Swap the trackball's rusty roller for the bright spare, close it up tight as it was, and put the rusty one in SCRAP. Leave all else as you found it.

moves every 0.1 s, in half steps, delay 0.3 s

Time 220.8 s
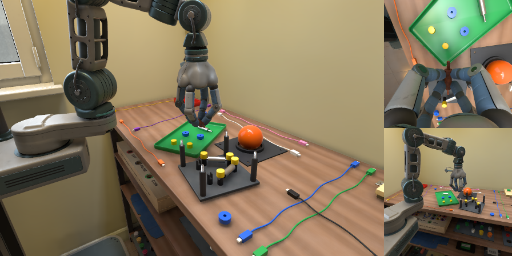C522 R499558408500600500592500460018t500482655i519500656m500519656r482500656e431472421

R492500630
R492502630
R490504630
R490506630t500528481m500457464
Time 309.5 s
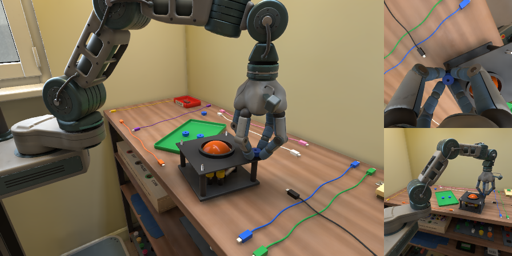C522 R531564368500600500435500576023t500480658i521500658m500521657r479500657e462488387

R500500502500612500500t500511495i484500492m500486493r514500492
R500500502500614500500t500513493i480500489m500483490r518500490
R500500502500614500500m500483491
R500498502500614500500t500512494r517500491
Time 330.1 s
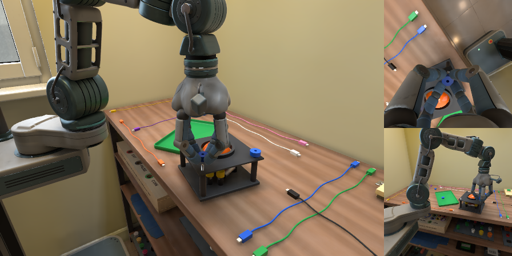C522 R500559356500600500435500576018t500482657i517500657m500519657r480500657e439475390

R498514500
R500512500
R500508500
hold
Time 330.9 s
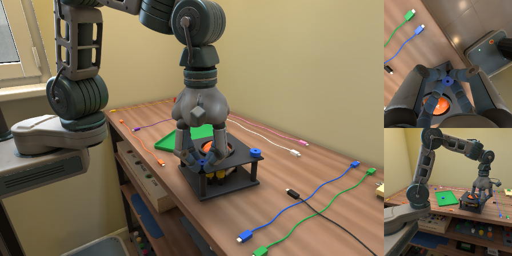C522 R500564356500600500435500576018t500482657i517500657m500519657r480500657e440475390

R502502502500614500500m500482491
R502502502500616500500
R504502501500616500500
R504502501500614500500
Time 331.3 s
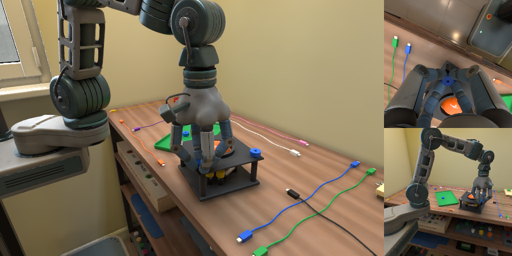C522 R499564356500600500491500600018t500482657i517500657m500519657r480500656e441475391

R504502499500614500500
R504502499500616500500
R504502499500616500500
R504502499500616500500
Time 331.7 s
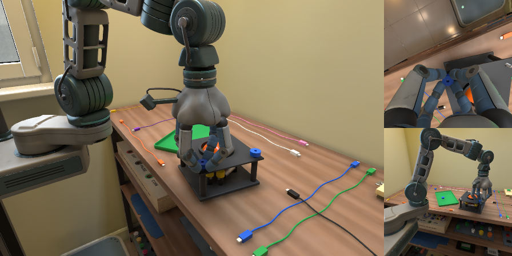C522 R499564356500600500568500574018t500482657i517500657m500519657r480500656e442476394

R504502499500616500500
R502502498500616500500
R502502498500614500500
R502502498500614500500
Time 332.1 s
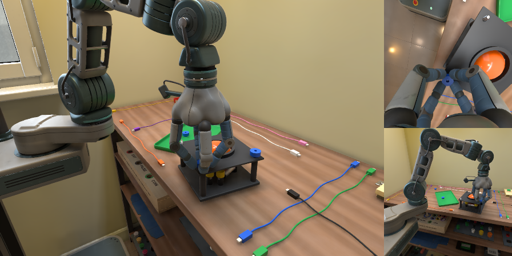C522 R500564356500600500600500499018t500482657i517500657m500519657r480500656e444477396

R500502498500616500500
R500502498500616500500
R500502498500616500500
R500502498500616500500
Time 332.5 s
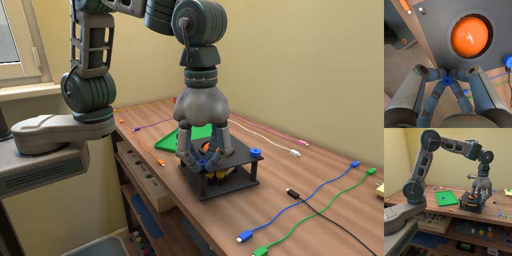C522 R500564356500600500567500426018t500482657i517500657m500519657r480500656e445478398

R498502500500616500500
R498502500500616500500
R498502500500616502500
R498502500500616502500
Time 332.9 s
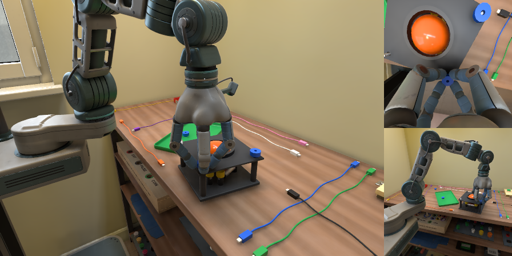C522 R500564356500600500490500400018t500482657i517500657m500519657r480500656e445479399

R498502500500616500500
R498502502500616500500
R498502502500608500500
R498502502500568500500
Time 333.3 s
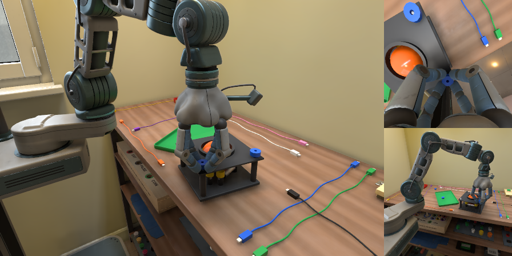C522 R500564356500600500420500440018t500482657i517500657m500519657r480500656e446480400

R498502502500526500500
hold
hold
Rt500508496i487500493m500487493r512500494
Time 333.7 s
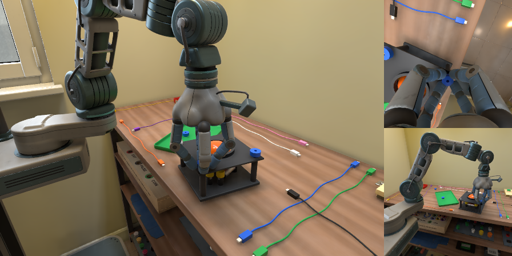C522 R500564356500600500400500497018t500482657i517500657m500519657r480500656e446480401

R501502504500492500500t500503499i495500498m500495498r504500498
R501502504500456500500t500499500i501500500m500501500r499500500
R498502502500416502500t500497500i503500500m500503500r497500500
R498502502500394502500t500495500i504500500m500504500r495500500
R500502502502390500500r496500500
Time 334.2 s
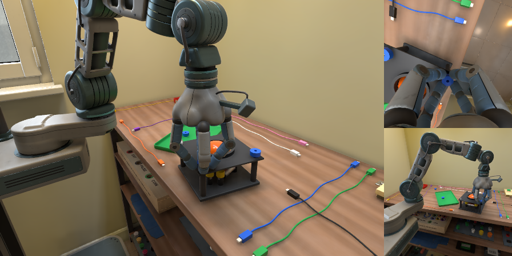C522 R500564356500600499400500496018t500482657i517500657m500519657r480500656e446480401

R500498502502392500500r500500499
R500498500500392500500r502500500
R500500500500392500500t500499500i503500500m500501500r500500501
R500500500500392500500m500501500
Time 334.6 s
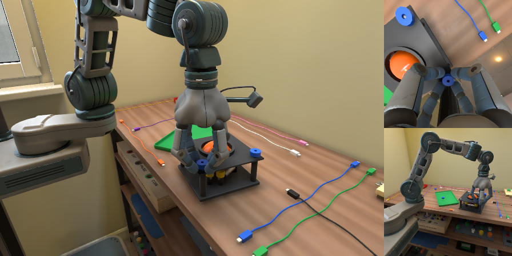C522 R500564356500600500425500433027t500477657i522500657m500523657r475500657e446479400

R500498498500392500500t500499500i503500500m500501500
R500498500500392500500t500499500r499500500
R500500500500392500500r499500500
R500500500500392500500m500501500
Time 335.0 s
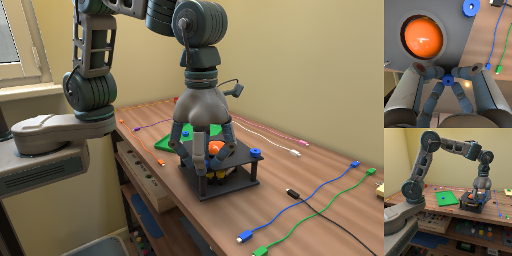C522 R500564356500600500495500400030t500476657i524500657m500524657r476500657e445478399

R500500500500392500500
R500498500500392500500e502500498
R500500500500392500500
R500500502500392500500
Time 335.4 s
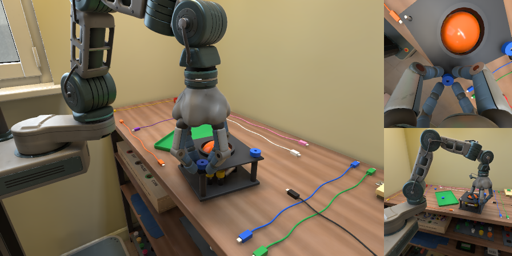C522 R500564356500600500567500426031t500475657i525500657m500525657r475500657e444478398

R500500500500392500500
R500500498500392500500
R500498500500392500500
R500498500500392500500
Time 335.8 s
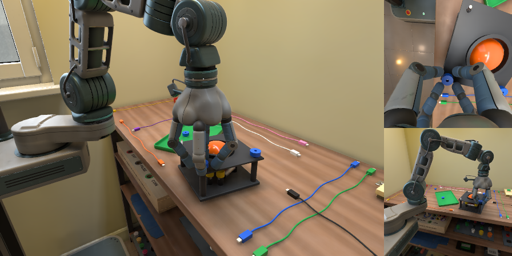C522 R500564356500600500600500496032t500475657i525500657m500526657r475500657e444477397

R500500500500392500500
R500500500500392500500
R500500500500394500500
R498500500500394500500
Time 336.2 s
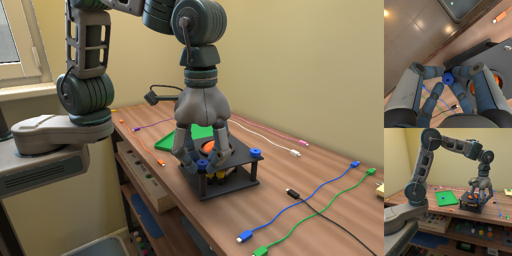C522 R500563356500600500573500568032t500475657i525500657m500526657r475500657e443476395

R500498500500392500500
R500498500500398500500
R500500500500436500500
R500500500500476498500
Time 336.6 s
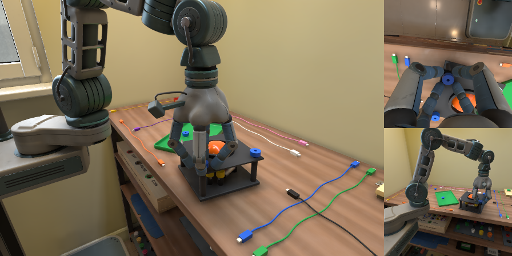C522 R500564356500600500504500600032t500475657i525500657m500526657r475500657e442476392

hold
hold
Rt500504500i495500500m500496500r504500500
hold
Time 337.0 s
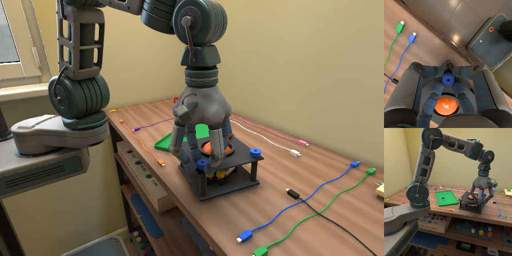C522 R500563356500600500456500590032t500475657i525500657m500526657r475500657e441475391

R500500500500502500500t500504500i495500500m500496500r504500500
R500500500500510500500t500504500i495500500m500496500r504500500
R500500500500546500500t500504500i499500500m500496500r504500500
R500500502500588500500t500502500m500496500r504500500
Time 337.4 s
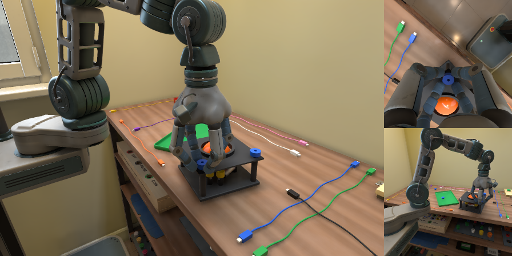C522 R500563356500600500456500590026t500478657i522500657m500523657r477500657e441475391

R500500502500610502500i497500499m500499500r501500500
R500500500500614502500t500505497i489500495m500493496r507500496
R500500500500614500500t500510495i483500492m500486493r513500493
R500500502500614500500t500512494i480500490m500483491r517500491
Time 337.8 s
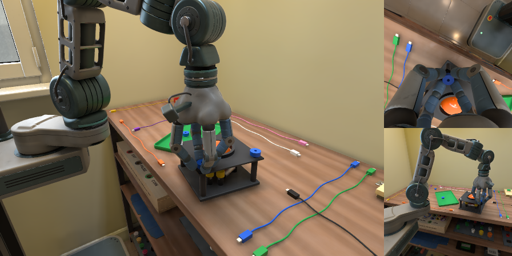C522 R500563356501600500488500599021t500481658i521500658m500520658r481500658e441475392

R500500502500614500500
R500500502500612500500
R500498502500612500500
R500498502500614500500i482500491
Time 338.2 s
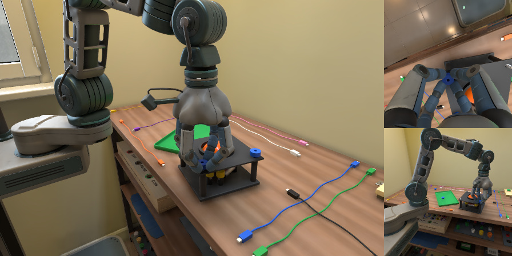C522 R500564356500600500565500576018t500481657i519500657m500518657r482500657e443476394

R500500502500614500500
R500500502500614500500
R500500502500614500500
R500500502500614500500
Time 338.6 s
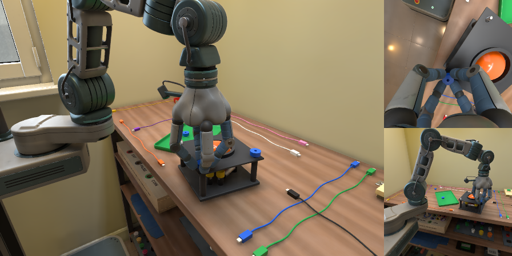C522 R500564356500600500600500503018t500482657i519500657m500518657r482500657e444477396

R500498502500612500500
R502498502500612500500
R502500502500614500500
R502500500500614500500
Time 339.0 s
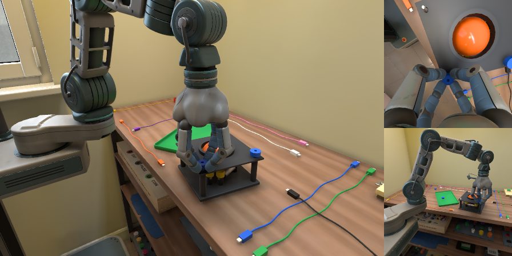C522 R500564356500600500569500428018t500482657i519500657m500518657r482500657e445478398

R502498500500614500500
R502498500500614500500
R502500502500614500500
R500500502498614500500
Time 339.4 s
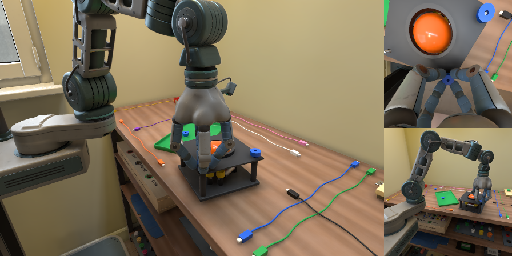C522 R500564356500600500494500400018t500482657i519500657m500518657r482500657e446479399

R500498500498612500500
R502498500500612500500
R500500500500614498500
R500500500500608500500
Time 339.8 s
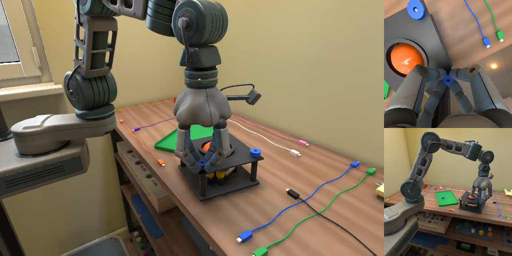C522 R500564356500600500422500437018t500482657i519500657m500519657r482500657e446480400

R500498500500568500500
R500500500500526500500
hold
Ri482499491r516499492
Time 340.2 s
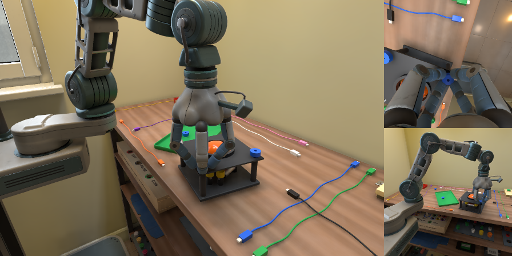C522 R500564356500600500401500513018t500482657i519500657m500518657r482500657e446480401

Rt500508496i486499493m500488494r512499494
Rt500503499i495500498m500496498r504500498
R500498500500490500500t500499500i501500500m500501500r499500500
R500500500500452500500t500497500i503500500m500503500r497500500
R500500500500412500500t500495500i505500500m500505500r495500500
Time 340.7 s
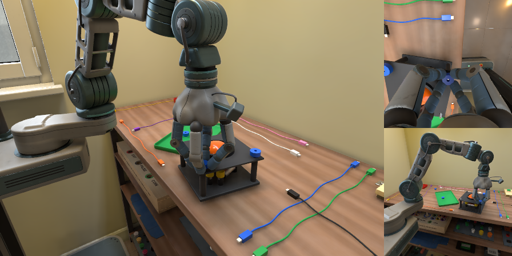C522 R500564356500600500403500524018t500482657i519500657m500519657r482500657e446481401

R500500500500392500500
R500500500500386500500i503500500m500502500
R500500500500386500500t500499500m500501500r498500500
R500500500500386500500t500499500m500501500
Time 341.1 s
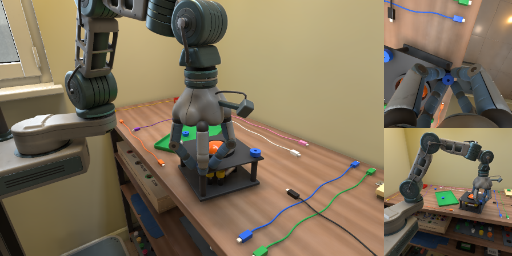C522 R500564356500600500400500492025t500478657i522500658m500522657r479500657e446480401

R500500500500386500500
R500500500500386500500r499500500
R500500500500386500500t500499500
R500498500500386500500
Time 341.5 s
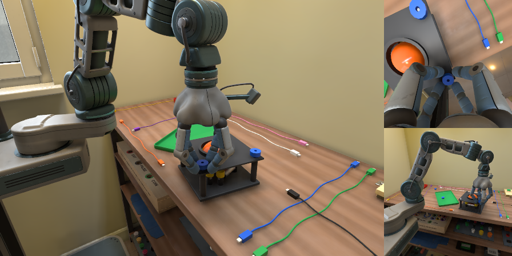C522 R500564356500600500439500421030t500476657i525500658m500524657r476500657e446479400

R500500500500386500500
R500500500500386500500
R500500500500386502500e502500498
R500498500500388500500
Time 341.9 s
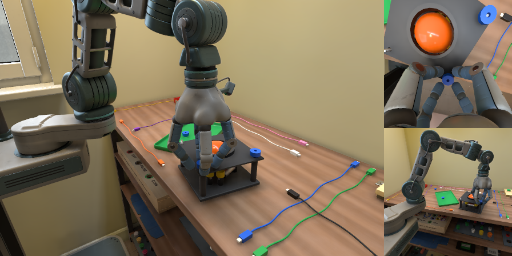C522 R500564356500600500518500402031t500474657i525500658m500525657r475500657e445478399

R500500502500386500500
R500500498500386500500
R500500498500386500500
R500500502500386500500
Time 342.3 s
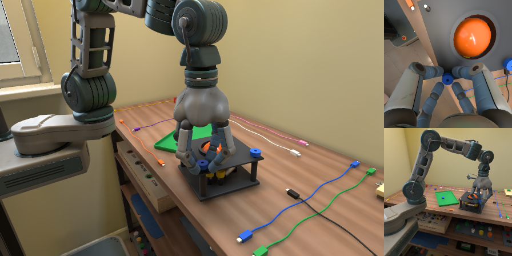C522 R500564356500600500585500447032t500474657i525500658m500525657r475500657e445478398

R500500502500386500500
R500500500500388500500
R500500500500388500500
R500500500500386500500
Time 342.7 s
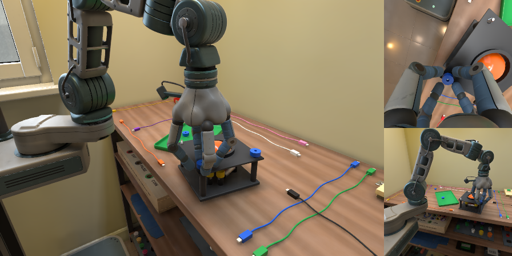C522 R500564356500600500596500527032t500474657i525500658m500525657r475500657e444477396

R500500500500386500500
R500500500500386500500
R498498500500386500500
R498498500500394500500
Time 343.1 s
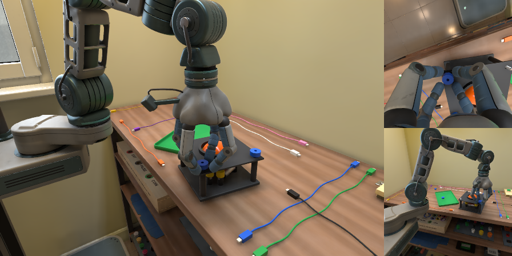C522 R500564356500600500554500584032t500474657i525500658m500525657r475500657e443476394

R500500500500432500500
hold
hold
hold
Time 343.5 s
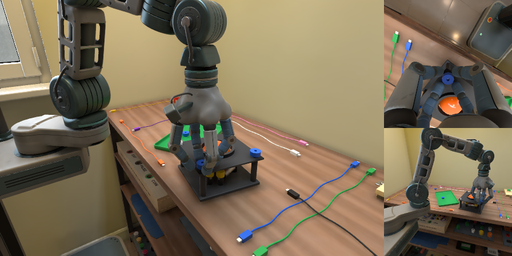C522 R500563356500600500466500594032t500474657i525500658m500525657r475500657e441475391

Rt500504500i494500499m500496500r504500500
hold
Rt500504500i495500500m500496500r504500500
R500500500500508500500t500504500i501500500m500496500r504500500
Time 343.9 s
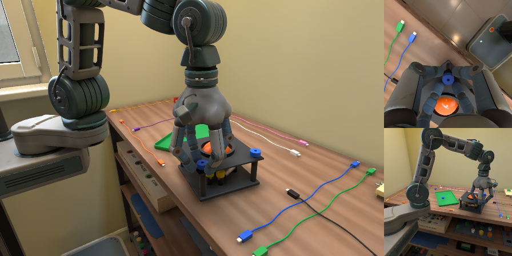C522 R500564356500600500456500590031t500474657i525500658m500525657r475500657e441475391

R500500500500548500500t500504500i501500500m500496500r504500500
R500500500500588500500t500505500m500501500r504500500
R500500500500610500500t500502499i496500499m500497499r503500499
R500500500500614500500t500506497i489500496m500489495r509500496
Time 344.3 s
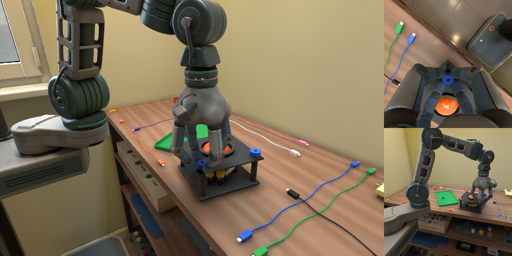C522 R500564356500600500462500592022t500480657i522500658m500520657r480500657e441475391

R500500502500614500500t500510494i483500492m500482491r515500491
R500500502500614500500t500511494i483500491m500481490r517500490
R500500502500612500500m500483491r516500491
R500498502500612500500
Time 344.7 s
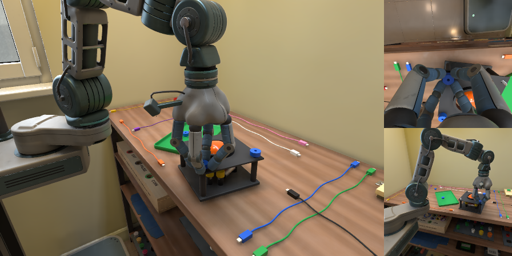C522 R500564356500600500538500592019t500481657i520500657m500519657r481500657e442476393

R500498502500614502500i484500492
R500498502500614502500
R500498502500614500500
R500498502500614500500
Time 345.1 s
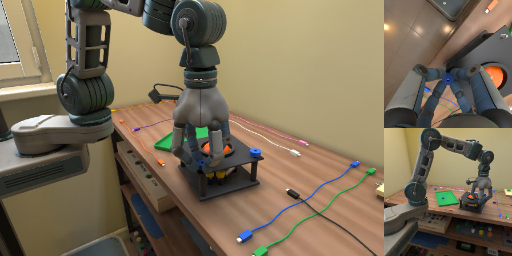C522 R500564356500600500594500534018t500481657i519500657m500519657r482500656e443476395

R500498502500614500500
R500500502500612500500
R500498502500612500500
R502498502500614500500
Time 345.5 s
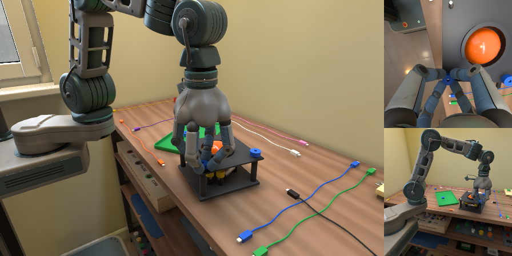C522 R500564356500600500588500453018t500481657i519500657m500519657r482500656e444477397

R502500502500614500500
R502498502498614500500
R502498502500614500500
R502498502500614500500
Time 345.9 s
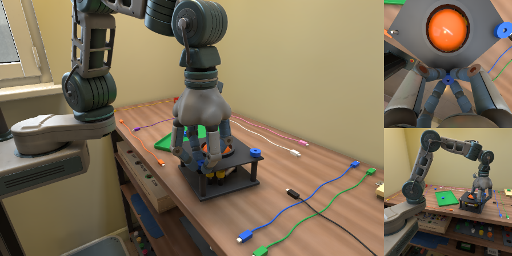C522 R500564356500600500535500406018t500481657i519500657m500519657r482500656e445478398

R502498500500612500500
R502498500498612500500
R502498500498614500500
R500498500500614498500
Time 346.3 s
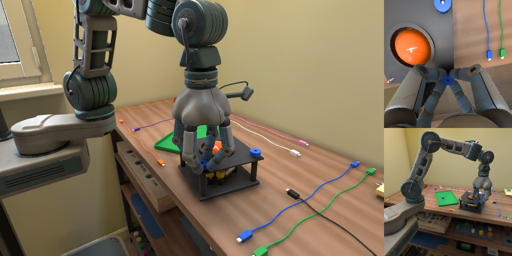C522 R500564356500600500446500416018t500482656i519500657m500519657r482500656e446479399

R500498500500614498500
R500498500500606500500
R502498500500568500500
R500498500500526500500m499483491
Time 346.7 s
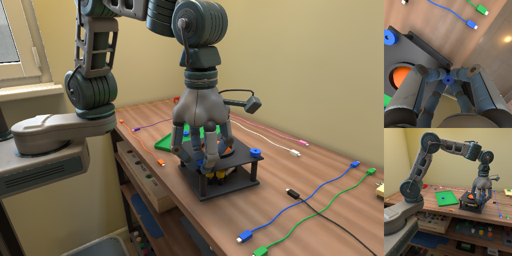C522 R500564356500600500401500483018t500482657i519500657m500519657r482500656e446480401

Rm499483491
Rt500508496i487500494m499485493r513500494
Rt500507497i490500495m499488494r511500495
Rm499488494
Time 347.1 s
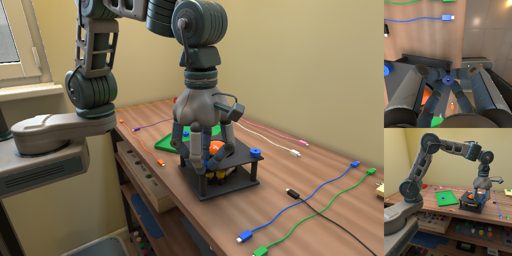C522 R500564356500600500403500524018t500482657i519500657m500519657r482500656e446481401

Rm498488494
Rm498488494
Rm498488494
Rm498488494
Rm498488494
Rm498488494
Rt500504498i495500497m499494497r506500497
Rt500500499i501500500m500501500r501500500
R500498500500474500500t500498500i502500500m500502500r498500500
R500498500500430500500t500496500i504500500m500504500r496500500
R500500500500400500500
R500500500500388500500t500497500m500503500r497500500
R500500500500386500500t500498500m500502500r497500500
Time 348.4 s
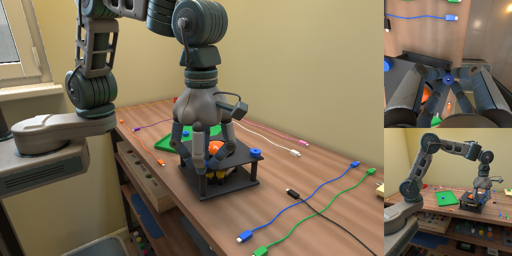C522 R500564356500600500401500517022t500480657i521500657m500521657r480500657e446480401

R500500500500386500500i501500500m500502500
R500500498500386500500
R500500500500386500500t500499500
R500500500500388500500t500499501i501500501
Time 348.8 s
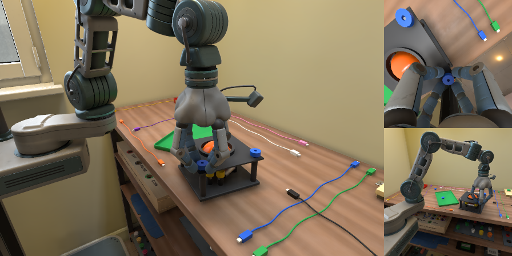C522 R500564356500600500424500435030t500476657i524500657m500524657r476500657e446479400

R500500500500388500500e500500498
R500500500502386500500
R500500502500386500500
R500498500500386500500
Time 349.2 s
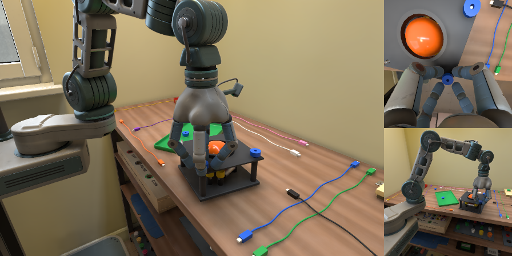C522 R500564356500600500497500400032t500475657i525500657m500525657r475500657e445478399

R498500500500386500500
R498500500500386502500
R500500500500388500500
R502500500500388500500
